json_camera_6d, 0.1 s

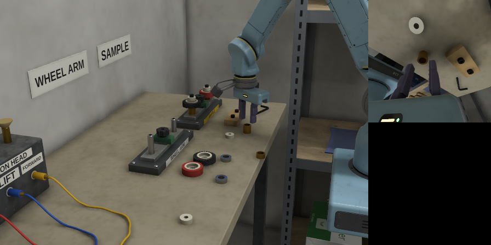R 173 -21 1259, 2 93 36, -61 -28 74, 32. Camera 1337, -3 -93 -36
{"arm": {"position": [0.173, -0.021, 1.259], "rotation": [-0.794, 0.231, -0.562, -0.607, -0.277, 0.745], "gripper": 0.032}}

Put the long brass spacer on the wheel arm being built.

{"arm": {"position": [0.173, -0.017, 1.260], "rotation": [-0.794, 0.232, -0.562, -0.608, -0.275, 0.745], "gripper": 0.032}}
